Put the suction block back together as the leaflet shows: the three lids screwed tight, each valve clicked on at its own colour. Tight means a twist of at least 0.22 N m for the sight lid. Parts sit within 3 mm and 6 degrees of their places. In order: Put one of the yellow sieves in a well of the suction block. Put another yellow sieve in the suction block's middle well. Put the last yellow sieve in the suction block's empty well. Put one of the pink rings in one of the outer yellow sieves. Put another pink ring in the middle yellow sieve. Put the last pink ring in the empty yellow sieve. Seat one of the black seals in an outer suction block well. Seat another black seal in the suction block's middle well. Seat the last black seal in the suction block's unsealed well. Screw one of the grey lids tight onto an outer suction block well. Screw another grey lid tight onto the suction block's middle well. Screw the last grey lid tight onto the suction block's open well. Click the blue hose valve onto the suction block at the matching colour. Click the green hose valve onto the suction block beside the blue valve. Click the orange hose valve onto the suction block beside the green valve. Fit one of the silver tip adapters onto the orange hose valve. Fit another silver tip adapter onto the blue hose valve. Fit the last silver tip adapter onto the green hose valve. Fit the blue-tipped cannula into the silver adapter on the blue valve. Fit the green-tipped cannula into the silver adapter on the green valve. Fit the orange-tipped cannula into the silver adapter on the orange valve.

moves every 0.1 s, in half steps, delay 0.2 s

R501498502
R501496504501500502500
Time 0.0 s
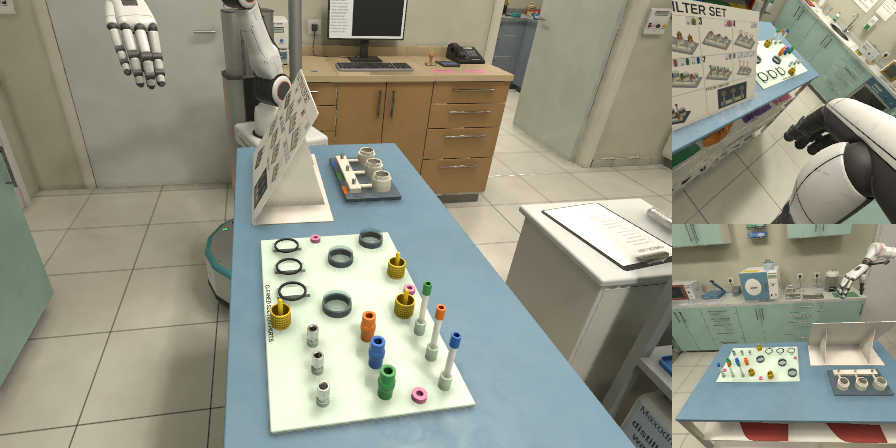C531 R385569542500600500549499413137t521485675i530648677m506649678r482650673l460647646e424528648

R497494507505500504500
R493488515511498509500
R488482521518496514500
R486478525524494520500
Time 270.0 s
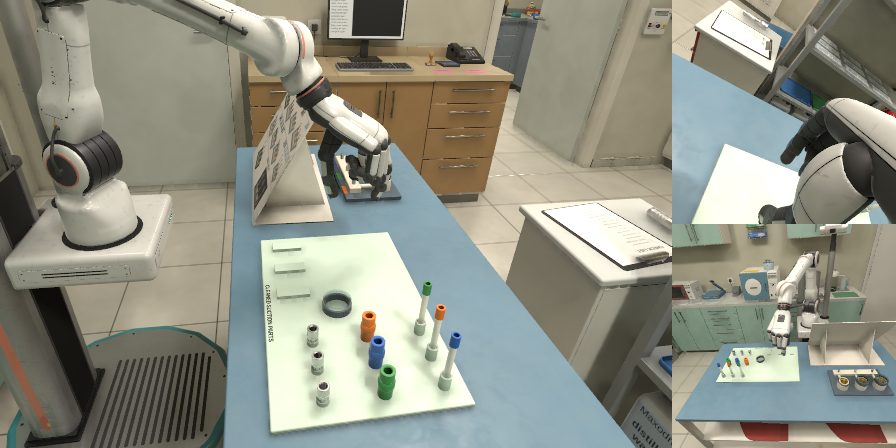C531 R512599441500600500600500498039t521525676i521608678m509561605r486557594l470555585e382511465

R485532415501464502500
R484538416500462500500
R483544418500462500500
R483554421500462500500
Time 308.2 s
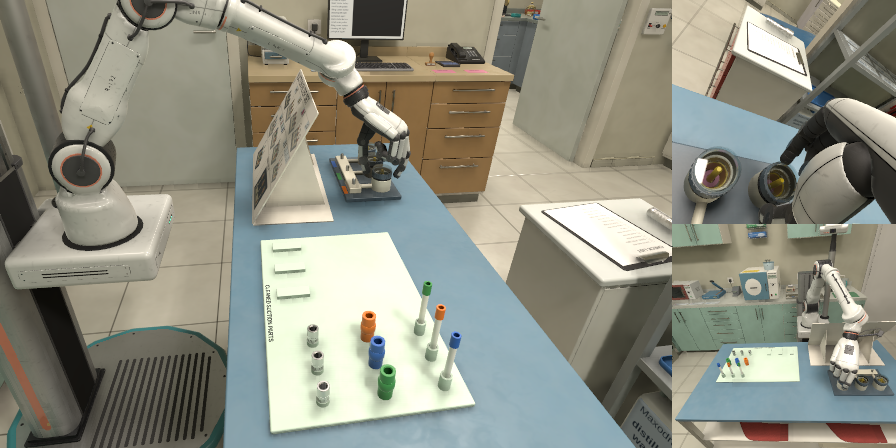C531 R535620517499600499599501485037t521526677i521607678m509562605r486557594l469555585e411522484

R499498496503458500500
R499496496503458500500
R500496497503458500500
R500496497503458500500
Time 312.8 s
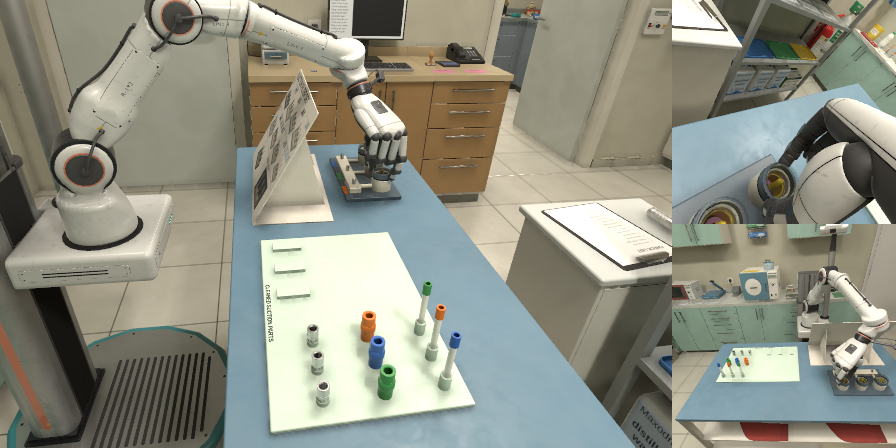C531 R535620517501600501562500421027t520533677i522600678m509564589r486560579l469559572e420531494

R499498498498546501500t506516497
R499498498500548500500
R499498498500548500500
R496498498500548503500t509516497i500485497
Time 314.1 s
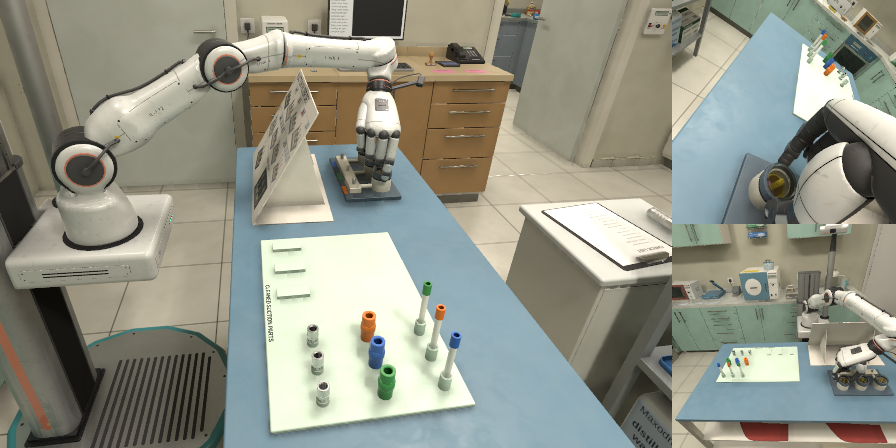C531 R535619517500600500499500400028t517533676i523601679m509564589r485561580l469559573e438555503

Rt501497500i500503500
Rt502493500i499507500m500498507r500498505l500500503
Rt503494500i499506499m500497510l501497507
Rt503496500i499503499m500499512r501496506l501498504
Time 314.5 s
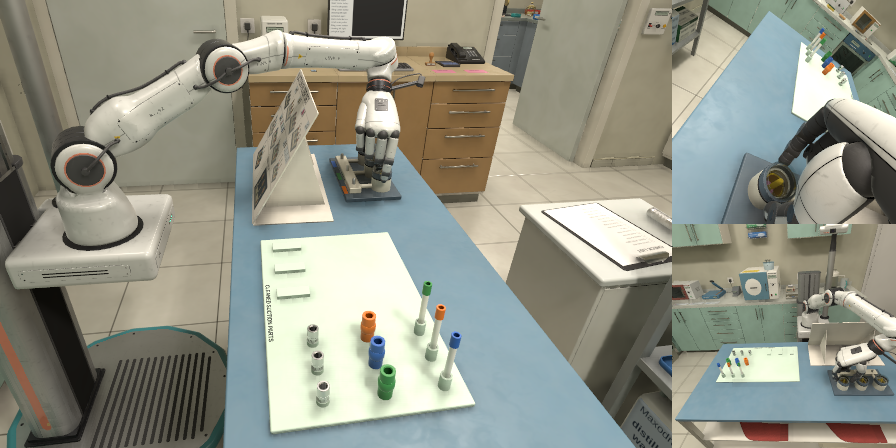C531 R535619517500600500498500400032t517531677i523603679m509564589r485561580l469559573e439556503

Rm500500509r500499507l501497507
R499494498t502500500i500499500m500501506r500499506l501499506
R499488498t501500500i500499500r500500506
R498476497m499500502
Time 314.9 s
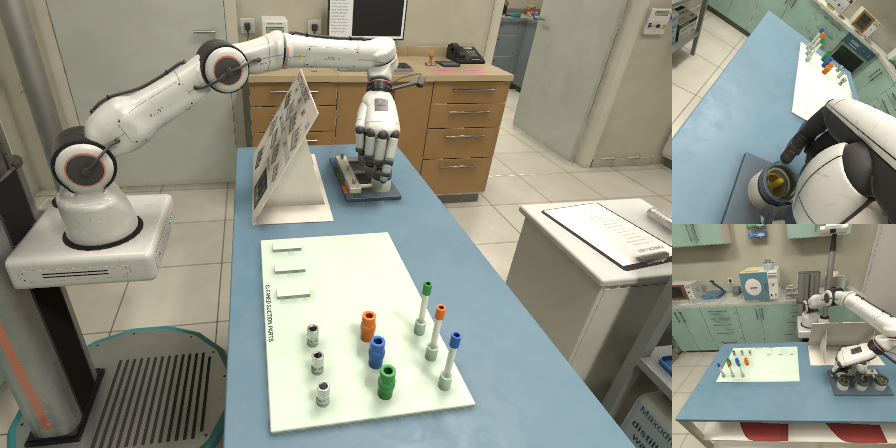C531 R535620517500600500498500400039t520525676i522608678m509562602r486557587l469557579e439556503

R498466497r500500502l501500501
R498466497m500500501
R497474500r500500501
R498486497
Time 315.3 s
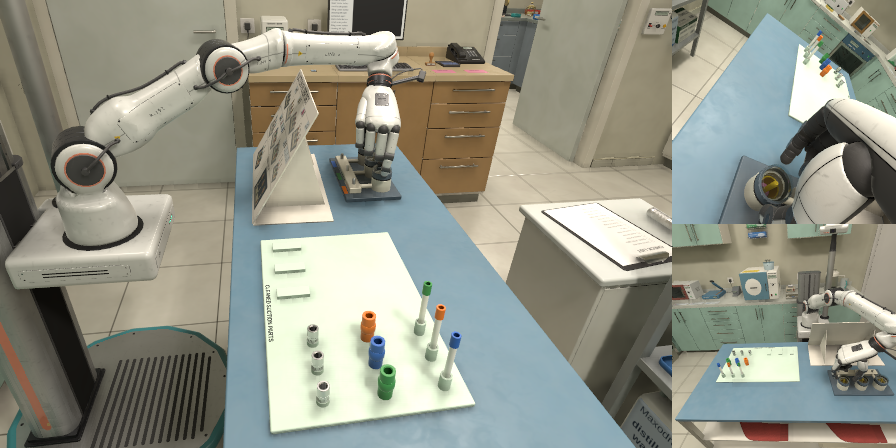C531 R535615517500600500498500400038t521525677i522608678m509562605r486557593l470556584e439556503

R498494497
hold
hold
R497492485t500504500i499498500
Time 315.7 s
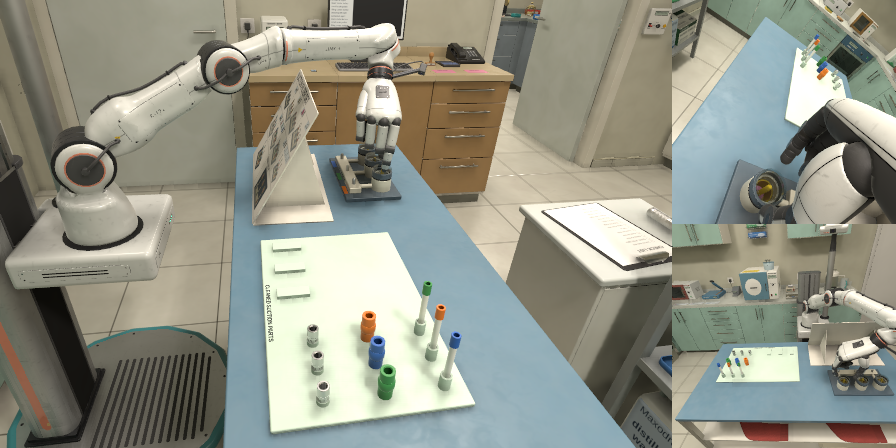C531 R535612517500600500498500400039t521525677i522608678m509562605r486557594l470556584e439556503

R496486471501496502500t500510500i499492500
R494478447500490503500t500512500i500489500
R492474427500488503500t500511500i500489500
R491472408500486503500t500502500i500498500
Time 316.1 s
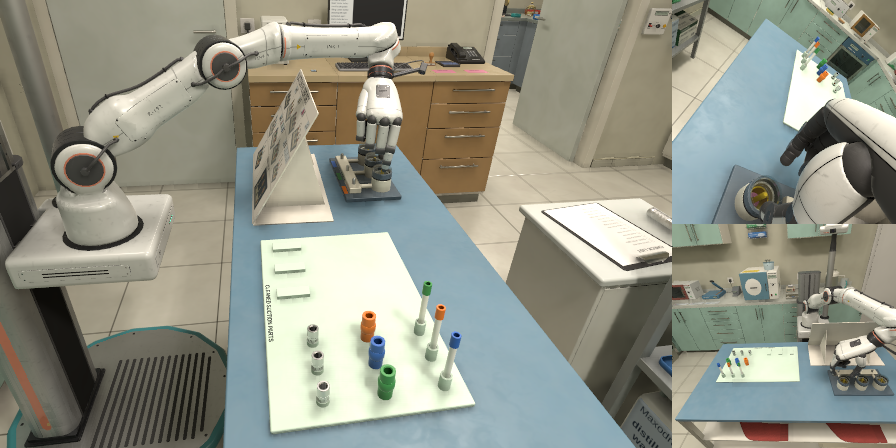C531 R535610513499600500500500400030t521531677i521603678m509562605r486557594l470556584e438553502

R490474397499484506500t501506499i501494499m500500497r500501497l500500498
R489480392498482504500t500501500i500497500m499500500r500501500l500499500
R489486392498482504500t500504499i500495499m500500499r500500499l500499500
R489492392496484505500t499499501i499501501m500500502r500500502l500500501
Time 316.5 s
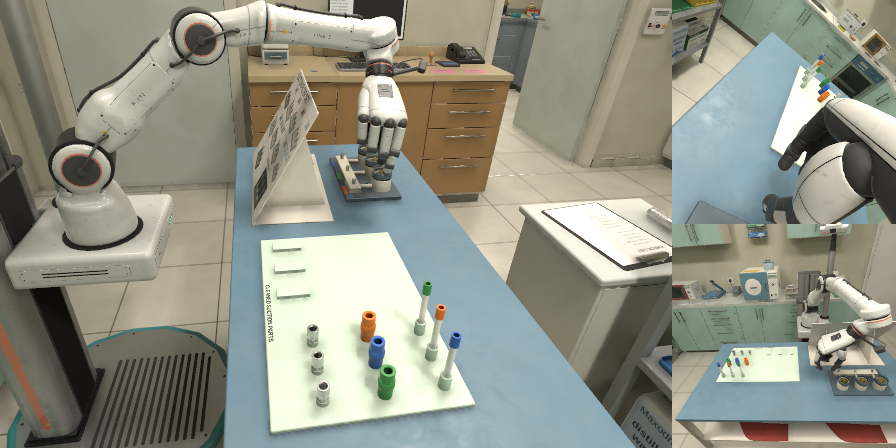C531 R533605493495600499512500401018t522539676i522595677m509562604r486557592l470556583e431539492

R489496389495484504500t500502500i500498500m500500501r500500501
R488498395495484504500t501507499i501493499m500500497r500501498l501501498
R488496395495484504500t500499500i500499500m500500501r500500501l501500500
R489496392495484504500
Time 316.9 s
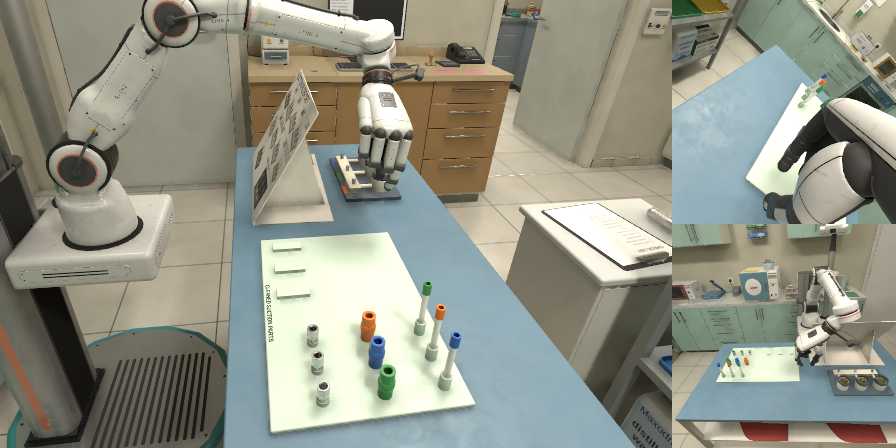C531 R530604470492600497525499403016t521541676i522593678m509562605r486557593l469556584e423529481

R490498394497484502500
R488498391495482504500l500500501
R489496392495482504500
R489496392495484504500
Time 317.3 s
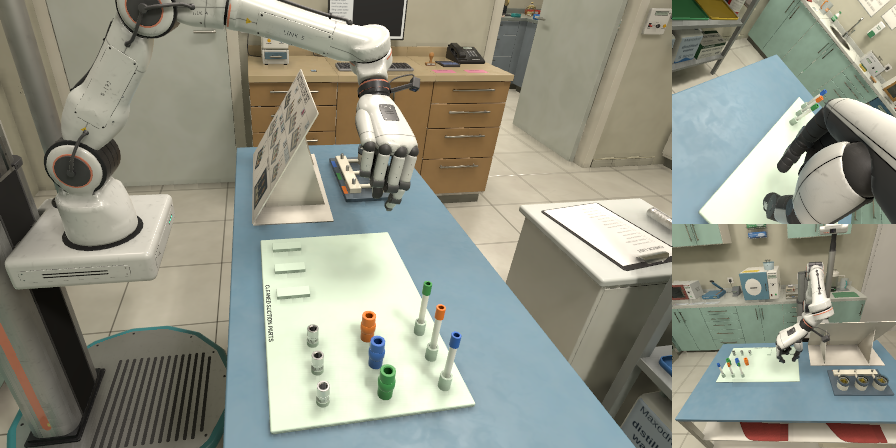C531 R528604446490599493537498407017t521540676i522593678m509561606r486557594l470555584e417524473

R488498395497484502500
R489498392497482502500
R489498392497484502500
R489500392495484504500
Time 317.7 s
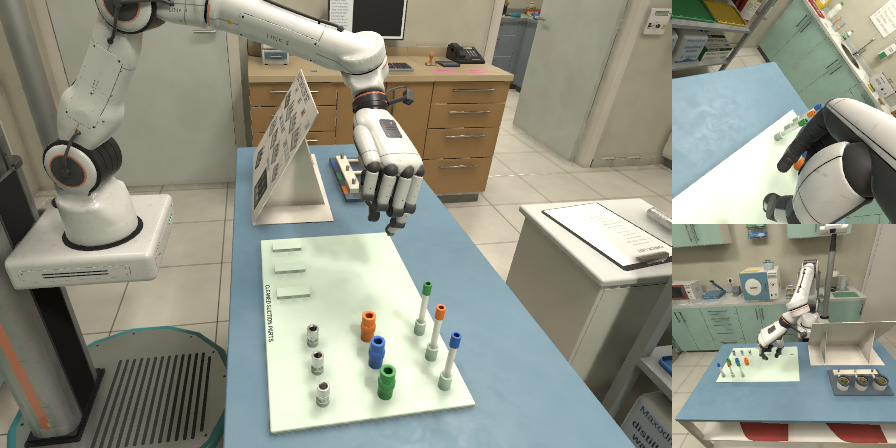C531 R525604423487599490549497413017t521539677i522593678m509562606r486557594l470555585e412521465

R488502395495484504500
R487506393495482504500
R488514395497482502500
R489526399496482501500
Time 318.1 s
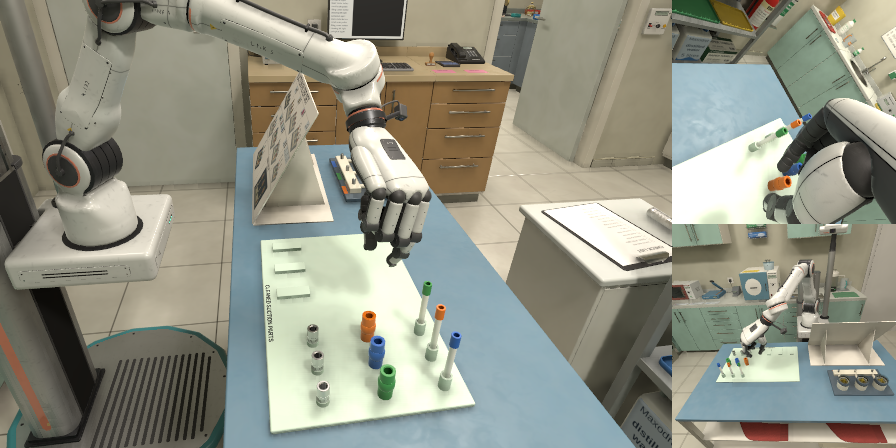C531 R523605400485598486560498420017t521539677i522593678m509562606r486557594l470555585e411521458

R489536402494482502500
R488542412494484502500
R492542427496486501500
R494532450496490498500
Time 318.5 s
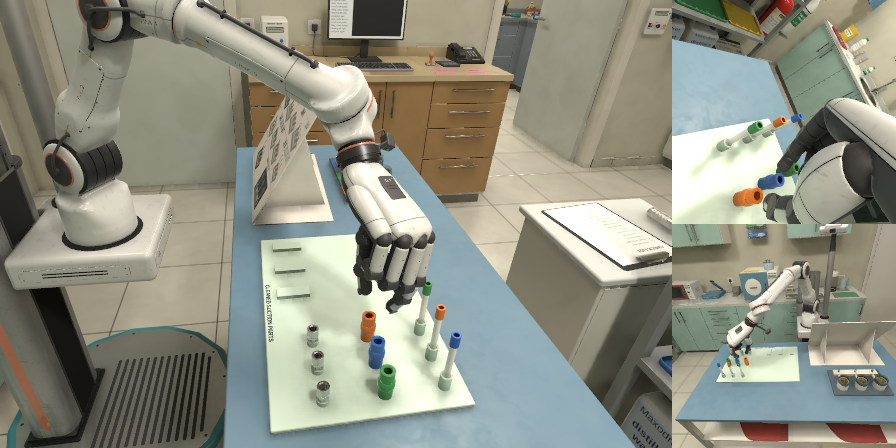C531 R520611378484597482570498429017t521539677i522593678m509562606r486557594l470555585e411523451

R495522469496494498500
R498510487
hold
R498498501
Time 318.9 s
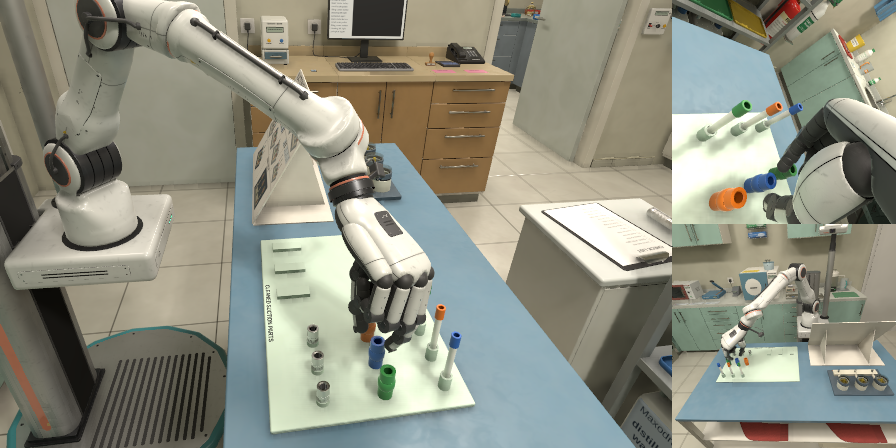C531 R519618368485597479575497434017t521539677i522593678m509562606r486557594l470555585e413525445

hold
R498496501500500500500
hold
R500502503
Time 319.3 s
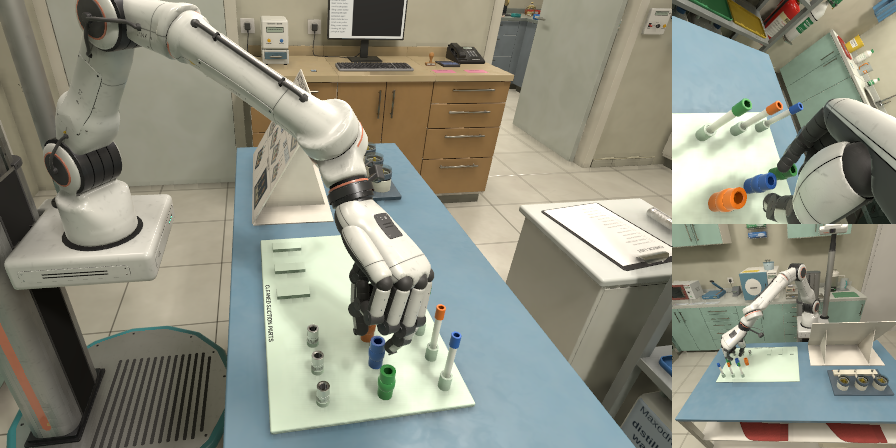C531 R519618368485597478575497434017t521539677i522593678m509562606r486557594l470555585e413525445

R501508502
R502514503500498500500
R502520503
R500522503
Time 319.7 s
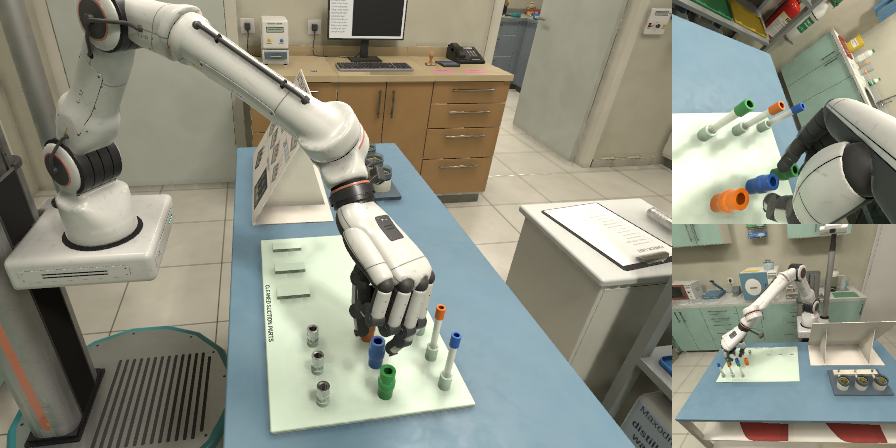C531 R520619368485597478575497434017t521539677i522593678m509562606r486557594l470555585e414525445

R498516501
R498506501
hold
hold
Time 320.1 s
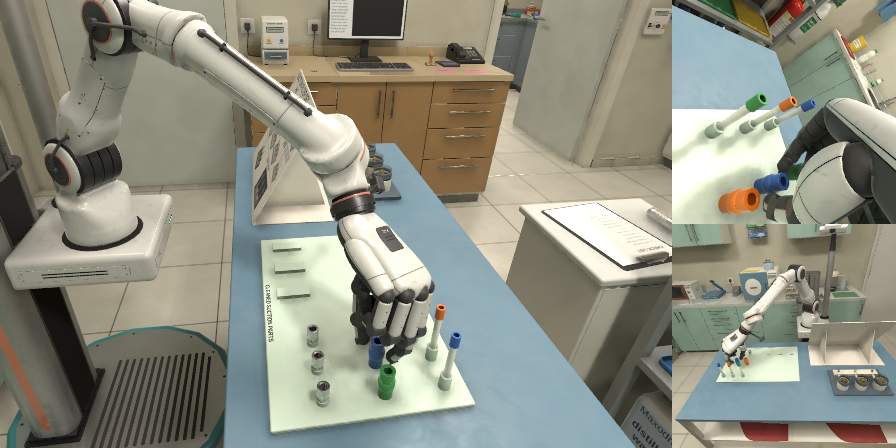C531 R520624368485597478575497434017t521539677i522593678m509562606r486557594l470555585e415526444

hold
hold
R497498502
R495498504
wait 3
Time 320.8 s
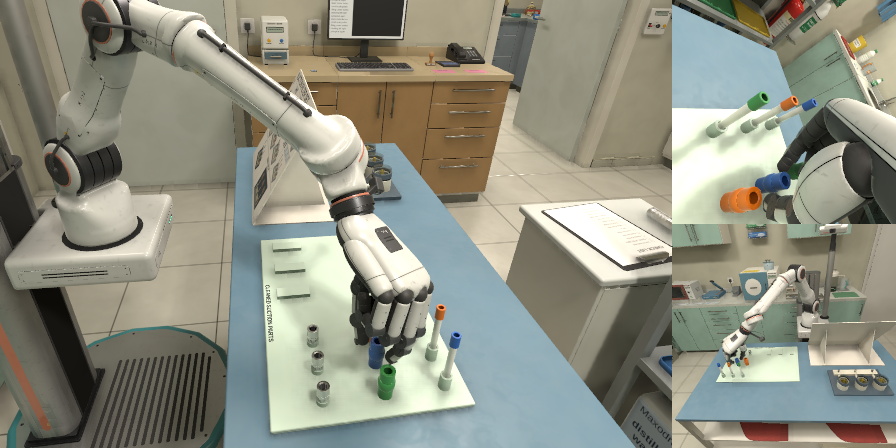C531 R520624368485597478575497434017t521539677i522593678m509562606r486557594l470555585e415526444

Rt500505500i500495500
hold
Rt500505500i500495500
Rt500504500i500495500
Rt500504500i500495500
Rt500504500i500494500
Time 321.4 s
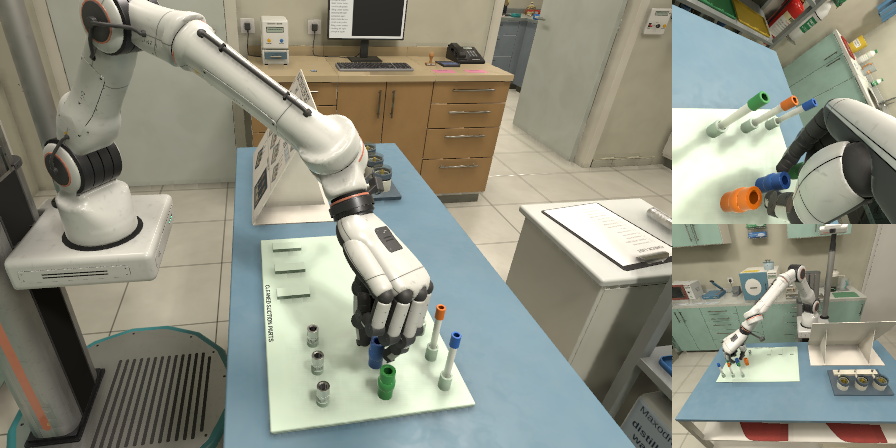C531 R520624368485597478575497434010t521544677i522589678m509562606r486557594l470555585e415526445

Rt500501499i500497499
Rt500506498i501493497m500500497r500500497l500500498
Rt501512497i502488496m500499495r500500496l501500496
Rt501514496i502488496r500500496
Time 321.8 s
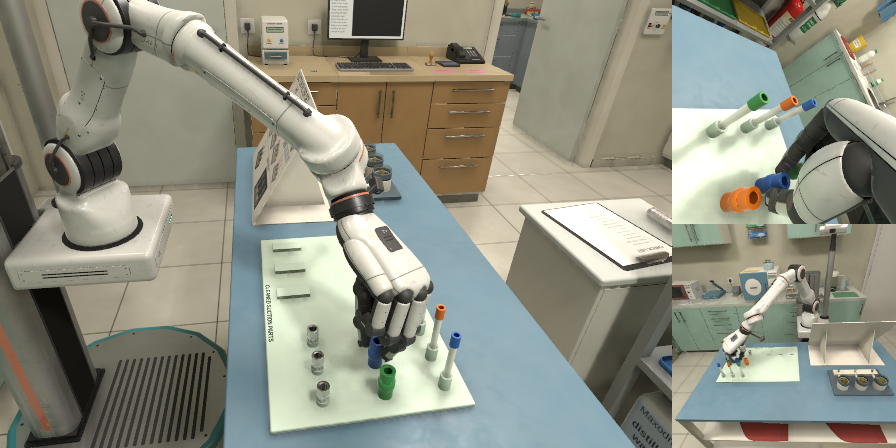C531 R520624368485597478575497434007t521546677i522585679m509562606r486557594l470555585e415526445

Rt501514496m500500495r500500496l501501496
Ri502487496m500500495r500500496l501501496
R498492501r500500496
R498484501m500500496r500501496l500501497
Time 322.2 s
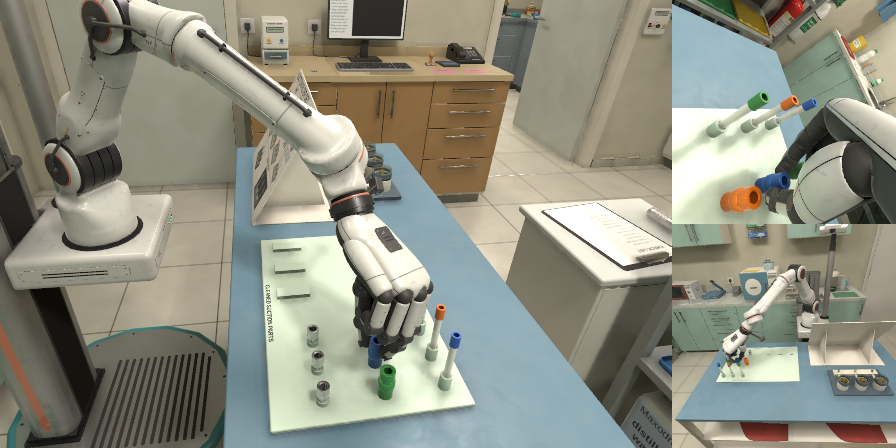C531 R520624368485597478575497434005t522547676i522584678m509561601r486557590l470556581e415526445

R498470501m500500496r499501496l500501497
R498458501
R498454501m500500496r499501496l500501497
R498466501
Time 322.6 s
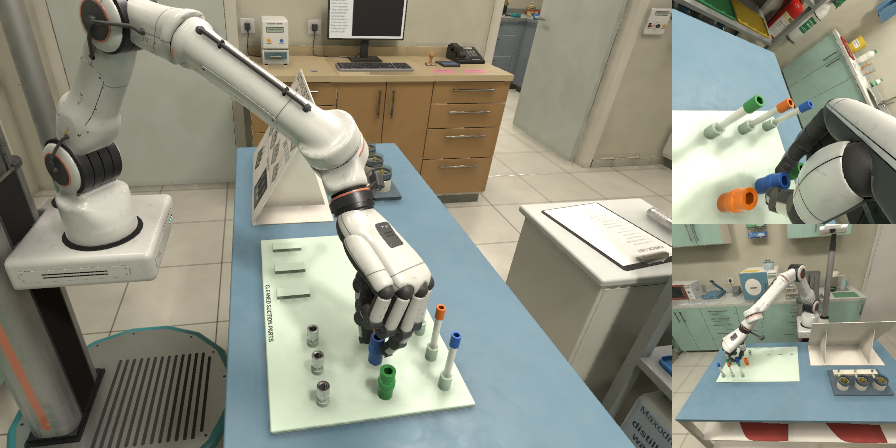C531 R520621368485597478575497434005t522547676i522584678m509562595r486558585l470557576e414526445

R498480501m500501497l500501498
Rm500501497r500502498
hold
Rm500501498r500502499l500501499
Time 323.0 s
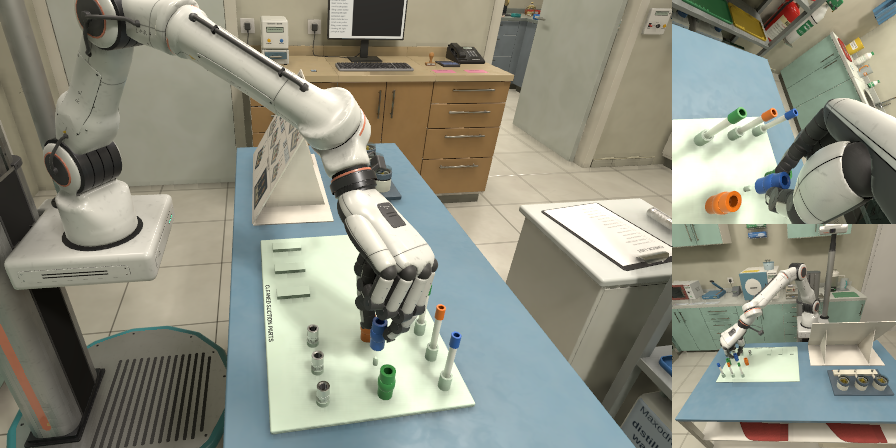C531 R520614368485597478575497434005t522547676i522584678m510562591r486558581l469559573e413525446

hold
R499492506
R502486516
R507472534500502500500
R515460556
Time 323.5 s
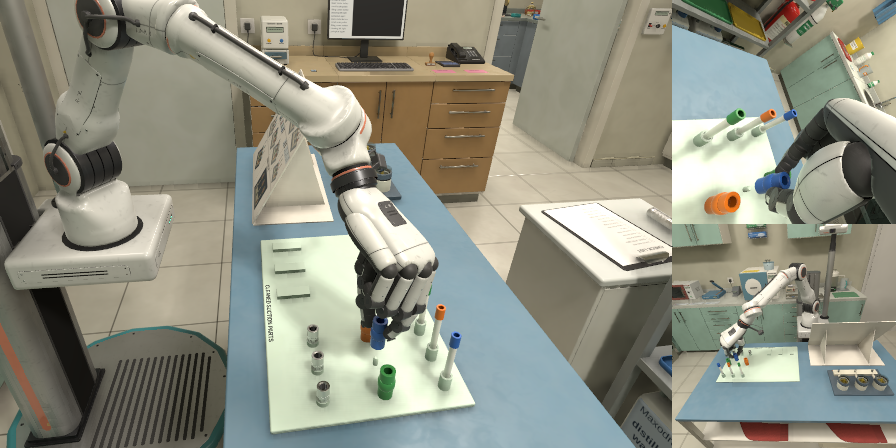C531 R520614369485597479575497434006t522547676i522584678m510564589r486560580l468560572e413525446

R518450573500502500500
R519446588498502501500
R516448597
R512458602501504502500
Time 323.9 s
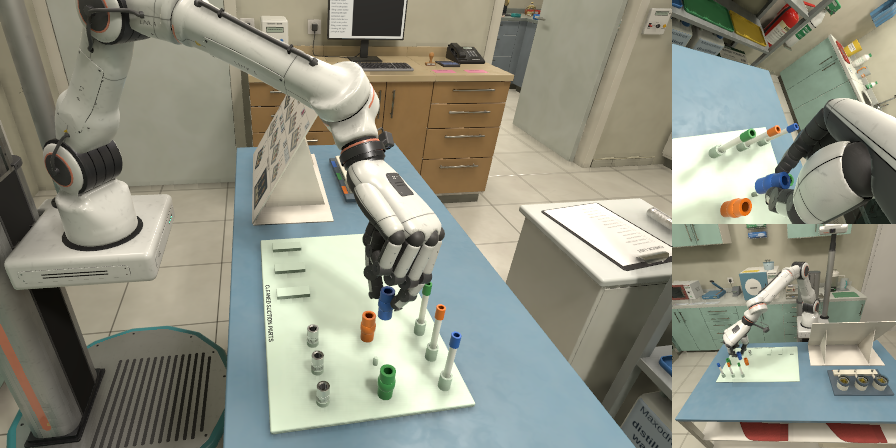C531 R524606379485597479575497434006t522547676i522584678m510564589r486560580l468560572e412523450

R507466606
R501476608501502502500
R496484611500502500500
R492494612
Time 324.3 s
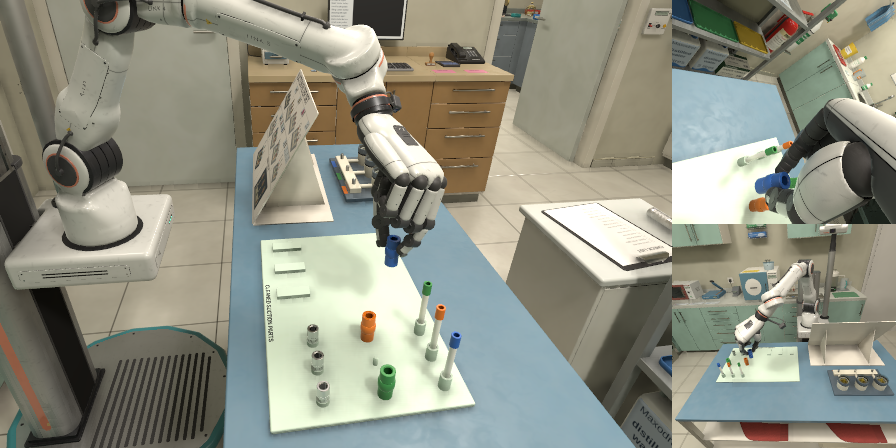C531 R527597401485596478573496432006t522547676i522584678m510564589r486560580l468560572e410520458

R487500613501504502500
R486502611
R485504609
R484506608501502502500
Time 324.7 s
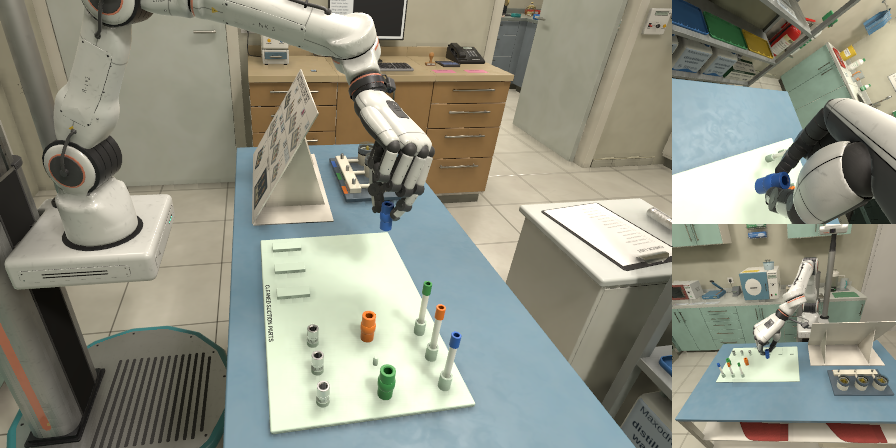C531 R526595425485596478572495431006t522547676i522584678m510564589r486560580l468560572e407518465

R482510612502504503500
R483510606
R482512609501502502500
R480512606
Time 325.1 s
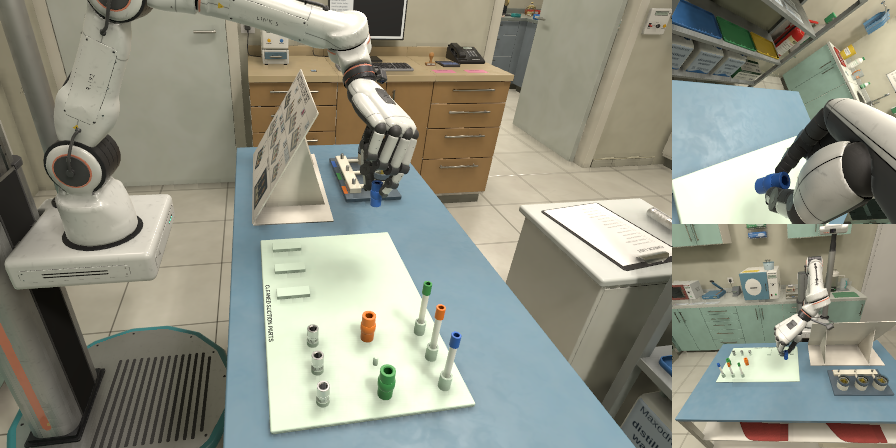C531 R523597448484596478570496429006t522547676i522584678m510564589r486560580l468560572e405518472

R480514608503504500500
R480514606
R480514606501502502500
R480514606501502502500
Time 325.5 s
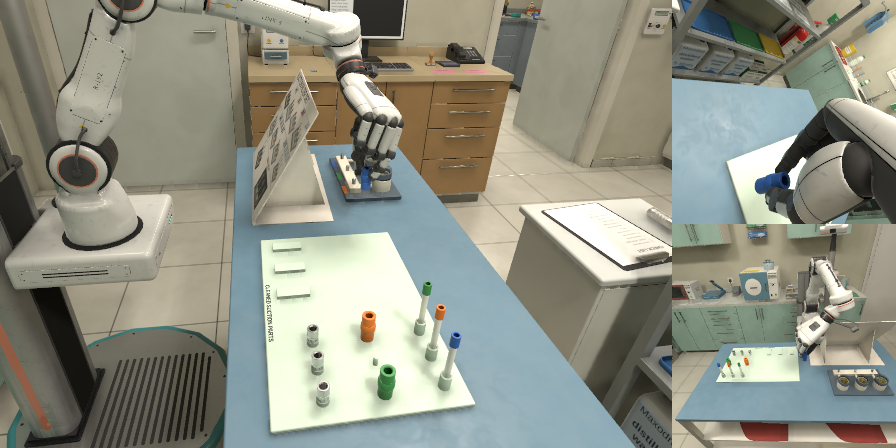C531 R520599472484596479569495428006t522547676i522584678m510564589r486560580l468560572e406518479

R481514607
R482514604501502502500
R480514606501504502500
R480514606
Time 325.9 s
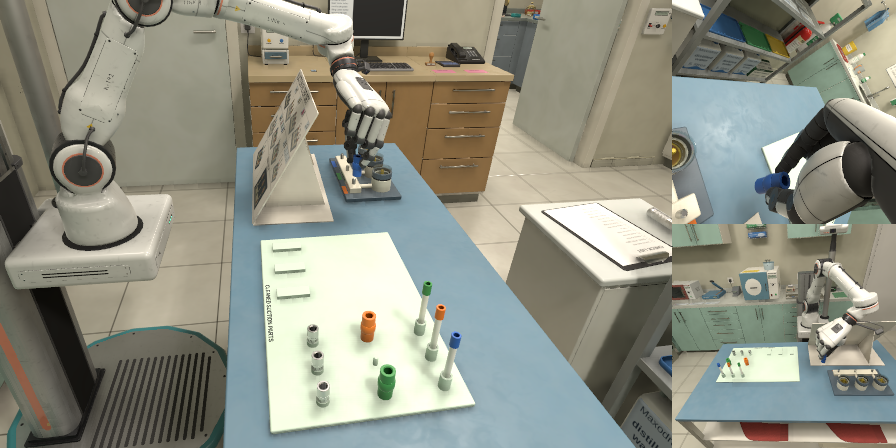C531 R516603495484596479568495427006t522547676i522584678m510564589r486560580l468560572e409521487

R481514607501502502500
R482512604501502502500
R480514606503502500500
R480514603503502500500
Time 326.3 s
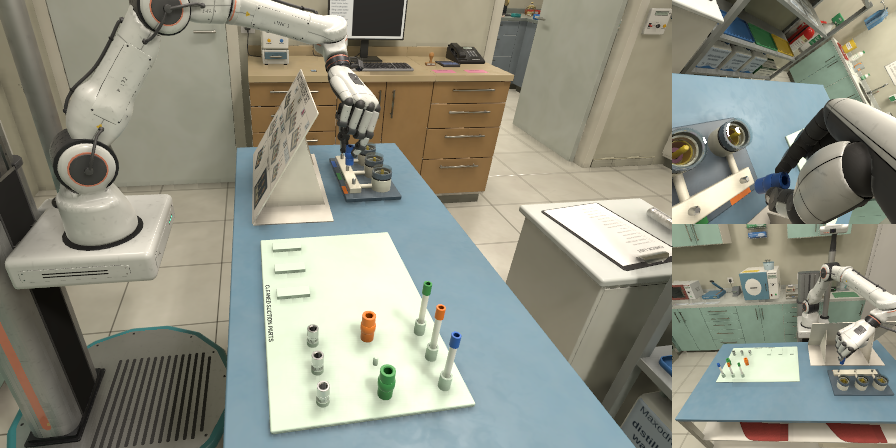C531 R512606519483596479566495425006t522547676i522584678m510564589r486560580l468560572e413527497

R481512597501502502500
R484512591501502502500
R485510572503502500500
R491506549
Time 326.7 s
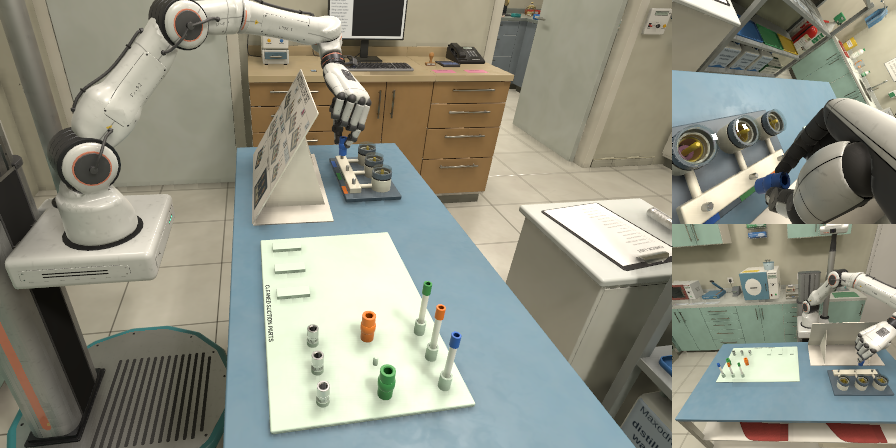C531 R509609542482596479565495424006t522547676i522584678m510564589r486560580l468560572e417536510

R495500524
R499500506
hold
hold
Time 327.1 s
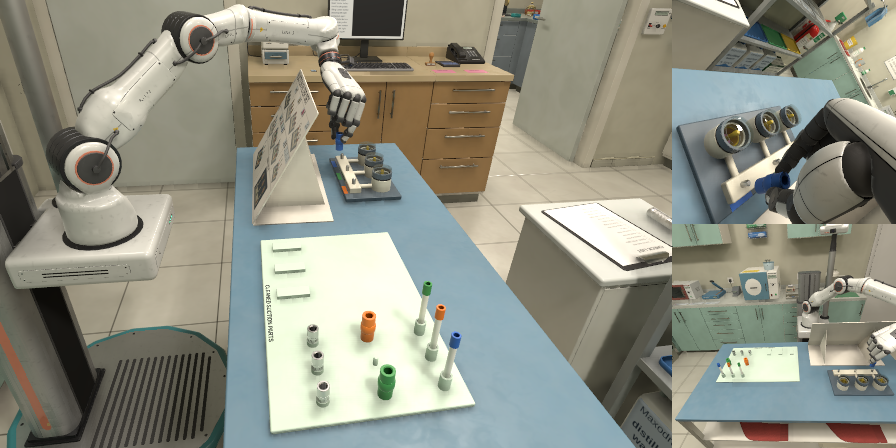C531 R507610554482596480564496423006t522547676i522584678m510564589r486560580l468560572e419544517

hold
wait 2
R498498494
hold
R499496496
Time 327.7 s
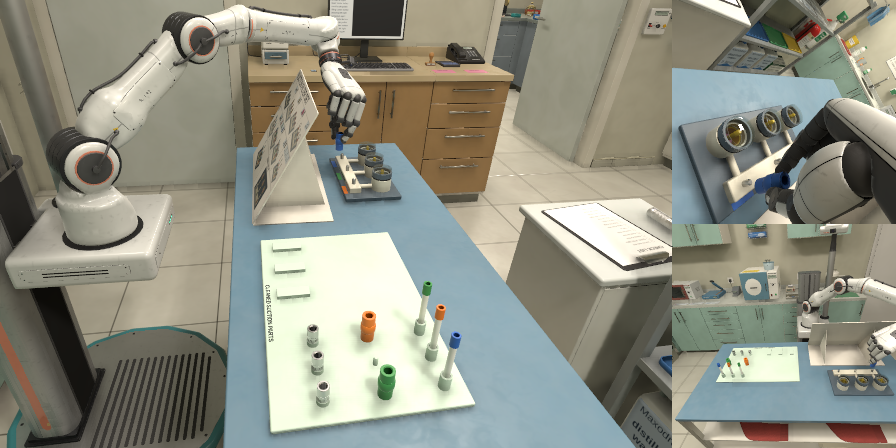C531 R507610554482596480564496423006t522547676i522584678m510564589r486560580l468560572e419544517

hold
hold
R503502500
R508504504
